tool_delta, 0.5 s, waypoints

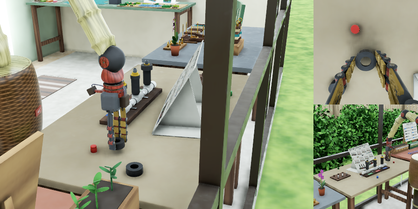R -139 587 1110, 0 100 0, 33 0 94, 50. Base. Camera 633, 0 38 92, 100 1 0

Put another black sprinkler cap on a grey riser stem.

R489677402500500469492 B500500500
